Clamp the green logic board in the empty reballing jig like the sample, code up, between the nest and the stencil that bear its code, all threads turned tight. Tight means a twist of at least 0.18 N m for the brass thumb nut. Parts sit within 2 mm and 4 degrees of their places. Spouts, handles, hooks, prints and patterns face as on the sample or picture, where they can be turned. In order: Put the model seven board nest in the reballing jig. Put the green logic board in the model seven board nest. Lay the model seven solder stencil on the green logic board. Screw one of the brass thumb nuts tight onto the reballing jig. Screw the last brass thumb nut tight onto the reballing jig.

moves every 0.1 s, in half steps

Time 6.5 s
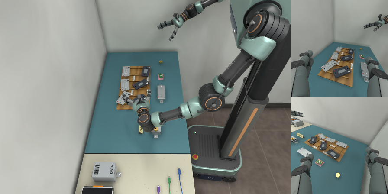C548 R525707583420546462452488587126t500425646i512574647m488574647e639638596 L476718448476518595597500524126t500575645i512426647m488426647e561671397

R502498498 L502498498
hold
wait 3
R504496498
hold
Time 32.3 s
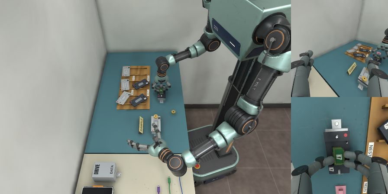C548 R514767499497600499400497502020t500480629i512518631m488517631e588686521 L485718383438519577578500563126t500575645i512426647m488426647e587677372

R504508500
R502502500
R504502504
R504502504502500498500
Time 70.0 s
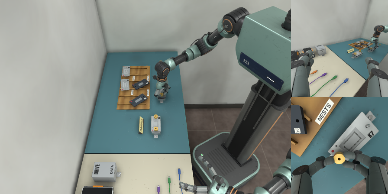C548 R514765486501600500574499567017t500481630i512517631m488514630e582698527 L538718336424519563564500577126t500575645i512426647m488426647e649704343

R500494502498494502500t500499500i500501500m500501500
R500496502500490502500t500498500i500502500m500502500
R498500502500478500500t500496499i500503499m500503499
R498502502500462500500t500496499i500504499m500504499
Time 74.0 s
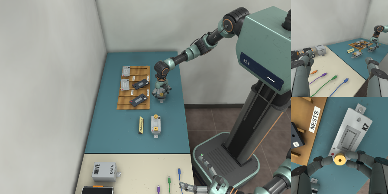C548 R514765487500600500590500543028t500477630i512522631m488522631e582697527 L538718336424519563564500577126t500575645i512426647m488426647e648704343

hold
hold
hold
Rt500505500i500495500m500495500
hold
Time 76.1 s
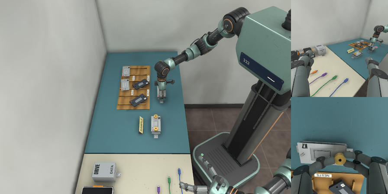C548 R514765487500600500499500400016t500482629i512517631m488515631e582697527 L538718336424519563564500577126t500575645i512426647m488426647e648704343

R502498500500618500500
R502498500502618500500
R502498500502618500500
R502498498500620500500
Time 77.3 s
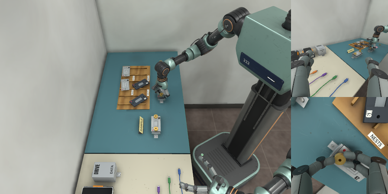C548 R514765486500600499441500580016t500482629i512517631m488515631e582698527 L538718336424519563564500577126t500575645i512426647m488426647e648704343

R500498500502620500500
R500498500500618500500
R500498500500618500500
R500498500500618500500
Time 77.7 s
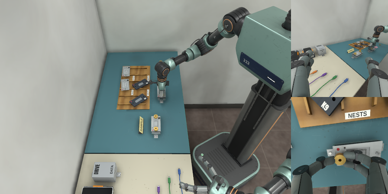C548 R514765486500600500520500598016t500482629i512517631m488515631e582698527 L538718336424519563564500577126t500575645i512426647m488426647e648704343

R500498500500618498500i500482490m500483489
R500498500500608500500
R500498500500570500500
R500498500500530500500
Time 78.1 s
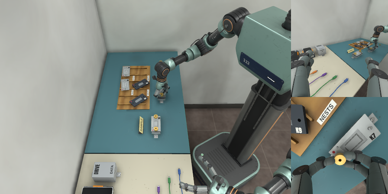C548 R514765486500600500573500568016t500482629i512517631m488515631e582698526 L538718336424519563564500577126t500575645i512426647m488426647e648704343

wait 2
Rt500514493i500486493m500487492
Rt500505498i500495498m500495498
R502498500500494500500t500499500i500501500m500501500
R500498500500490500500t500498500i500502500m500502500
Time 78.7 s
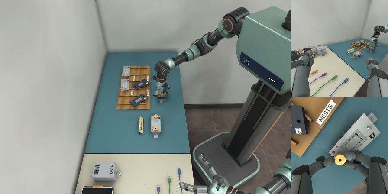C548 R514765486500600500572500569018t500481629i512518631m488517631e582698526 L538718336424519563564500577126t500575645i512426647m488426647e648704343

R500498500500478500500t500496500i500504500m500503500
R500498500498462500500t500496500i500504500m500504500
R502498502498432500500t500496500i500504500m500506499
R502498502500404500500t500498500
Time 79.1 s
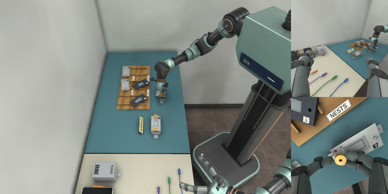C548 R513765486500600500543500590027t500477629i512522631m488521631e582698526 L538718336424519563564500577126t500575645i512426647m488426647e648704343

R504498502500388500500i500501500
R504498500500382500500m500501500
R504498500500380500500m500499500
R504498500500384500500
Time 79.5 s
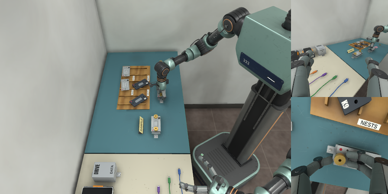C548 R514765486500600500463500593029t500477629i512523631m488523630e582698526 L538718336424519563564500577126t500575645i512426647m488426647e648704343

R502498500500384500500
R502498502500384500500
R502498502498380500500
R502498502498382500500
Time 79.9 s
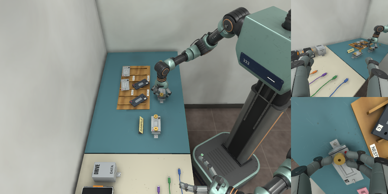C548 R514765486500600500407500536029t500477629i512523631m488522630e582698527 L538718336424519563564500577126t500575645i512426647m488426647e648704343

R502498502500382500500
R502498502500382502500
R502498500500382500500
R502498500500382500500
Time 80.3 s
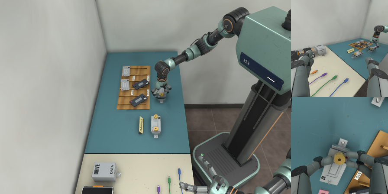C548 R514765487500600500410500455029t500477629i512523631m488522630e582698527 L538718336424519563564500577126t500575645i512426647m488426647e648704343

R500498500500386500500
R500498502498382500500
R500498502500382500500
R502498502500384500500
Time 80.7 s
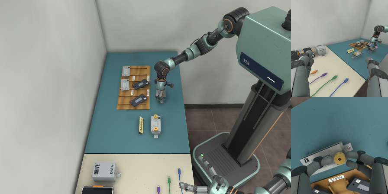C548 R514765487500600500472500404029t500477629i512523631m488522630e582697527 L538718336424519563564500577126t500575645i512426647m488426647e648704343

R502498500500384500500
R500498500500382500500
R500498500500384500500
R502498500500382500500
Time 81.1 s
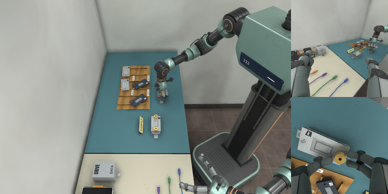C548 R513765487500600500552500414029t500477629i512523631m488522630e582698527 L538718336424519563564500577126t500575645i512426647m488426647e648704343

R502498500498384500500
R502498500498382500500
R502498500500382500500
R502500500500382502500
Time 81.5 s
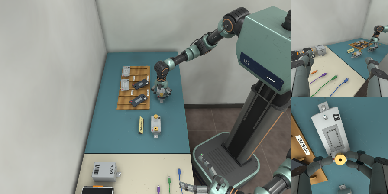C548 R513765487500600500598500481029t500477629i512523631m488522630e582698527 L538718336424519563564500577126t500575645i512426647m488426647e648704343

R502498498500382502500
R502498500500390500500
R502498500500430500500
R502498500500472500500
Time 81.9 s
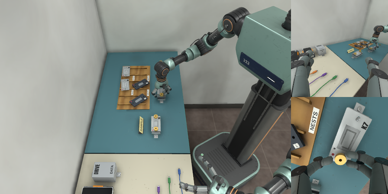C548 R513765486500600500591500541029t500477629i512523631m488522630e582698526 L538718336424519563564500577126t500575645i512426647m488426647e648704343

R502498500500494500500
hold
hold
R502498500500502500500t500504500i500495499m500496500
Rt500505500m500495500
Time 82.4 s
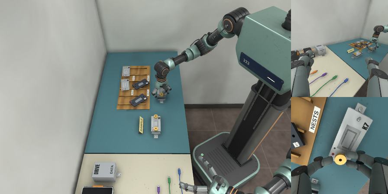C548 R513765486500600500591500542025t500478629i512521631m488521630e582698526 L538718336424519563564500577126t500575645i512426647m488426647e648704343

R502498502500502500500i500495499
R502498502500504500500t500503500i500495500m500495500
Rt500498500i500495500m500501500
R502498500500506500500i500501500m500499500
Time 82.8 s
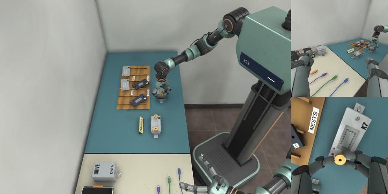C548 R514765487501600500592499540021t500480630i512517631m488518631e582698526 L538718336424519563564500577126t500575645i512426647m488426647e648704343

R500500500500518502500t500506496i500495497m500494497
R500500500500536502500t500513493i500490494m500488494
R500498500500568500500t500510495i500492496m500491496
R500498500500600500500i500492496m500491496
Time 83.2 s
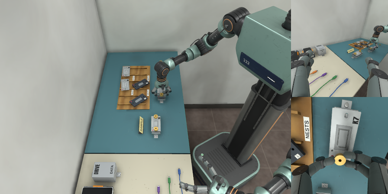C548 R514765487501600500600499506018t500482628i512517630m488518630e582698526 L538718336424519563564500577126t500575645i512426647m488426647e648704343

R500498500500616500500t500510494i500490495m500489494
R500498500500616502500t500512493i500489494m500487493
R500498500500618500500t500514492i500487493m500485492
R500498500500618500500t500516490i500485492m500484491
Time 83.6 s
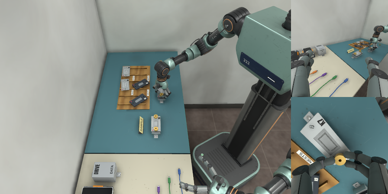C548 R514765487501600500572499431018t500482628i512517630m488518630e582698527 L538718336424519563564500577126t500575645i512426647m488426647e648704343

R500498500500618500500m500483491
R500498500500618502500
R500498500502618500500
R498498500502618500500
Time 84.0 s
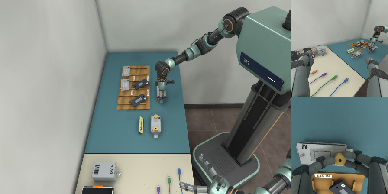C548 R514765487501600500498500400018t500482628i512517630m488518630e582698527 L538718336424519563564500577126t500575645i512426647m488426647e648704343

R498498500500620500500
R498498500500618502500
R498498500500620500500
R498498500500618500500
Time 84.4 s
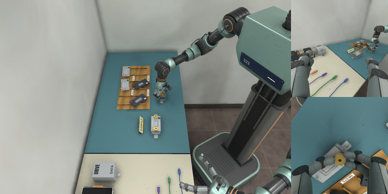C548 R514765487500600500424500435018t500482628i512516630m488517630e582698527 L538718336424518563564500577126t500575645i512426647m488426647e648704343

R498498500500618500500
R500498500502618500500
R500498500500618500500
R500498502500616500500
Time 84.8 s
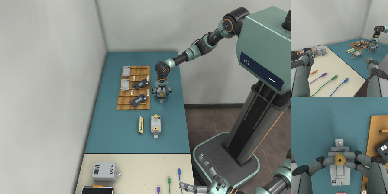C548 R514765486500600500401500511018t500482628i512516630m488517631e582698527 L538718336424519563564500577126t500575645i512426647m488426647e648704343

R500498502500618500500
R500498502500620498500
R500498500500616500500
R500498500500618500500
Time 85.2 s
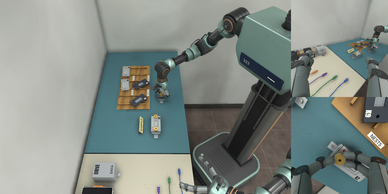C548 R514765486500600500441500581018t500482628i512516630m488517631e582698527 L538718336424519563564500577126t500575645i512426647m488426647e648704343

R500498500500618500500
R500498500500618500500
R500498500500616500500
R500498500500620500500
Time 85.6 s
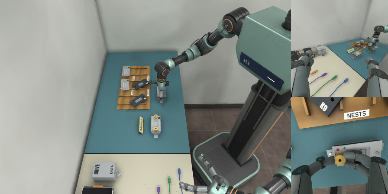C548 R514765486500600500521500598018t500482628i512516630m488518631e582698526 L538718336424519563564500577126t500575645i512426647m488426647e648704343

R500498500500616500500
R500498500500610500500
R500498500500572500500
R500498500500530500500
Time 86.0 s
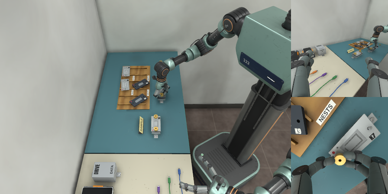C548 R514765487501600500574499567018t500482628i512516630m488518631e582698526 L538718336424519563564500577126t500575645i512426647m488426647e648704343

hold
hold
Rt500513493i500488494m500487493
R502498500498498502500t500505498i500496498m500495498
R502498500498494502500t500499500i500501500m500501500
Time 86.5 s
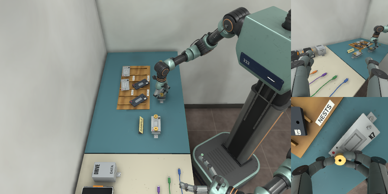C548 R514765487500600500574500567018t500482629i512516630m488518631e582698526 L538718336424519563564500577126t500575645i512426647m488426647e648704343

R502498498500490500500t500498500i500502500m500502500
R502498500500480500500t500496500i500504500m500504500
R502498500500464500500t500496500i500504500m500504500
R504498502500430500500
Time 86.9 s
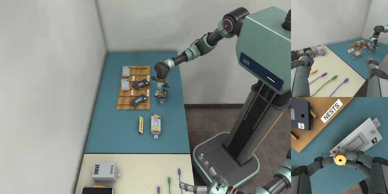C548 R513765486500600500559500581026t500478629i512520631m488521631e582698526 L538718336424519563564500577126t500575645i512426647m488426647e648704343

R504498500500402500500i500502500
R504498500500388500500
R502498500500382500500i500501500
R502498500498382500500t500500501
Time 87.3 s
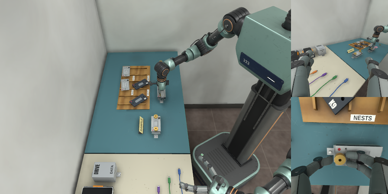C548 R514765486500600500484500599028t500477629i512522631m488522631e582698526 L538718336424519563564500577126t500575645i512426647m488426647e648704343

R502498500498382500500
R504500502500384502500
R504498502500382502500
R502498502500384500500
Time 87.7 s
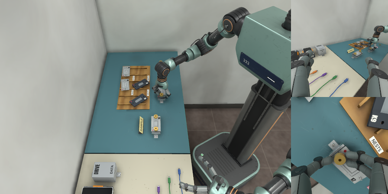C548 R514765486500600500417500555028t500477630i512522631m488523631e582698527 L538718336424519563564500577126t500575645i512426647m488426647e648704343

R500498502500382500500
R502498500500382500500
R502498500500384500500
R502498502500382500500
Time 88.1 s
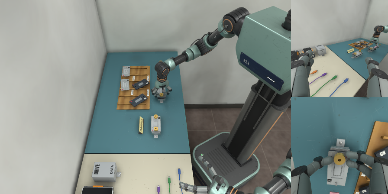C548 R514765487500600500403500476028t500477630i512522631m488523631e582698527 L538718336424519563564500577126t500575645i512426647m488426647e648704343

R502498502500382500500
R502498502500382500500
R500498502500384500500
R500498502500384500500
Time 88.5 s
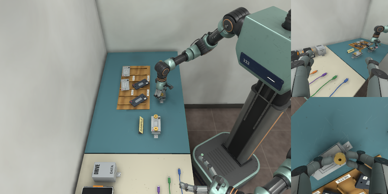C548 R514765487500600500453500412028t500477630i512522631m488523631e582698527 L538718336424519563564500577126t500575645i512426647m488426647e648704343

R500498500500382500500
R502498500500384500500
R502498500500382500500
R502498500500384500500
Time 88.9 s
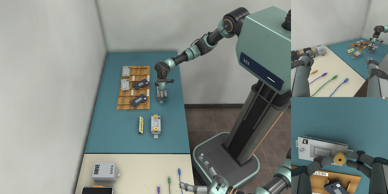C548 R514765487500600500533500405028t500477630i512522631m488523631e582698527 L538718336424519563564500577126t500575645i512426647m488426647e648704343

R500498500500382500500
R500498500500384500500
R500498500500384500500
R502498498500382500500
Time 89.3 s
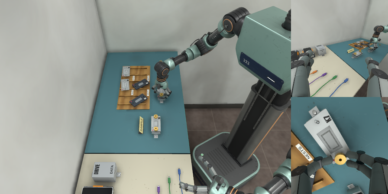C548 R513765487500600500591500460028t500477630i512522631m488523631e582698527 L538718336424519563564500577126t500575645i512426647m488426647e648704343

R502498498500382500500
R502498500498380500500
R502498500498390500500
R502498502500428500500
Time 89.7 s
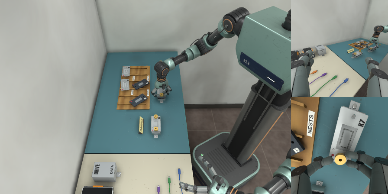C548 R514765486500600500593500536028t500477630i512522631m488523631e582698527 L538718336424519563564500577126t500575645i512426647m488426647e648704343

hold
R502498500
hold
Rt500504500i500496500m500495500
Rt500505500i500495500
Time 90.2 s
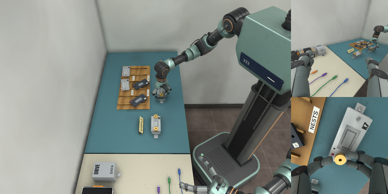C548 R514765486500600500591500541027t500477630i512522631m488522631e582698526 L538718336424519563564500577126t500575645i512426647m488426647e648704343

R502498500500502500500i500495500m500495500
Rt500503500i500495500m500494500
R502498500500502500500t500498500i500495500m500499500
R502498500500504502500t500502498i500497499m500496498
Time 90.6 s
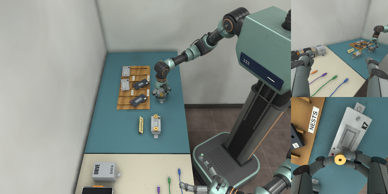C548 R514765486501600500591499540019t500481630i512517631m488517632e582698526 L538718336424519563564500577126t500575645i512426647m488426647e648704343

R500498500500508502500t500510493i500492495m500491494
R500500500500518500500t500518488i500486491m500485491
R500498500500536500500t500514491i500488493m500488493
R500498500500568500500t500514492
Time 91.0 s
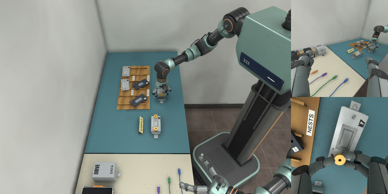C548 R514765487500600500596500528018t500482628i512516630m488517630e582698526 L538718336424519563564500577126t500575645i512426647m488426647e648704343

R500498500500598500500t500515491i500486492m500486492
R500498502500614500500t500517489i500485491m500484491
R500498502500618502500
R500498502500618502500
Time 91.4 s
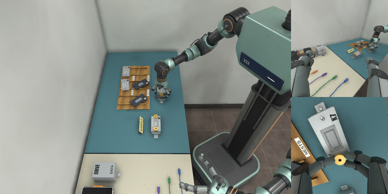C548 R514765487500600500590499456018t500482628i512517630m488517630e582698527 L538718336424519563564500577126t500575645i512426647m488426647e648704343

R500498502500618500500
R500498502500620500500
R502498500502616500500
R502498500502618500500
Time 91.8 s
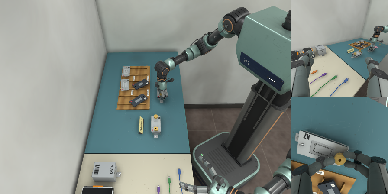C548 R514765487500600500527500404018t500482628i512516630m488517630e582698527 L538718336424519563564500577126t500575645i512426647m488426647e648704343

R502498500500618500500
R502498500500620500500
R502498500500618500500
R502498500502616500500
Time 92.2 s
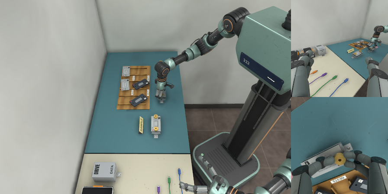C548 R514766487500600499448500415018t500482628i512516630m488517630e582698527 L538718336424519563564500577126t500575645i512426647m488426647e648704343

R502498500502618500500
R502498500500620500500
R502498500500616500500
R500498500500616500500
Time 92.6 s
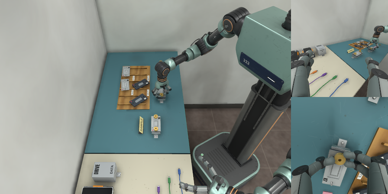C548 R514766487500600500402500481018t500482628i512516630m488517630e582698527 L538718336424519563564500577126t500575645i512426647m488426647e648704343

R500498500500616498500
R500498500500618500500
R500498500500618500500t500517490i500484490
R500498500500620500500
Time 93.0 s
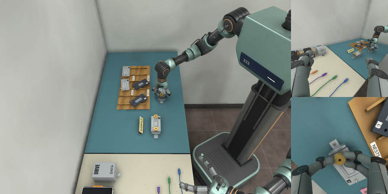C548 R514766486500600500420500560018t500482628i512516630m488517630e582698527 L538718336424519563564500577126t500575645i512426647m488426647e648704343

R500498500500618498500
R500498500500616498500
R500498500500616500500
R500498500500618500500
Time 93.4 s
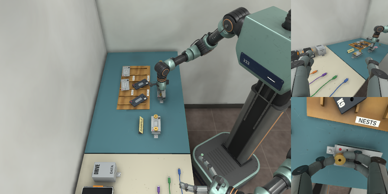C548 R514766486500600500490500600018t500482629i512516630m488517630e582698526 L538718336424519563564500577126t500575645i512426647m488426647e648704343

R500496500500616500500
R500496500500618500500
R500496500500608500500
R500496500500570500500
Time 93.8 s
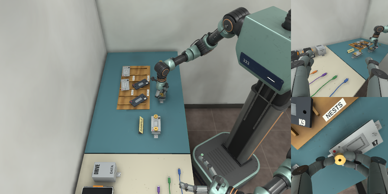C548 R514766486500600500565500576018t500482629i512516630m488517630e582698526 L538718336424519563564500577126t500575645i512426647m488426647e648704343

R500496500500530500500
hold
hold
Rt500513493i500487492m500488493
R500496500500496502500t500504498i500495498m500496498
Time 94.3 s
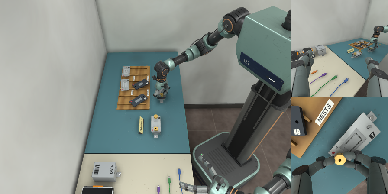C548 R514766486501600500575499567018t500482629i512517631m488517631e582698526 L538718336424519563564500577126t500575645i512426647m488426647e648704343

R500496500500494502500t500499500i500501500m500501500
R500498500500490500500t500498500i500502500m500502500
R502498500500480500500t500496500i500504500m500504500
R504498500500462500500t500496500i500504500m500504500
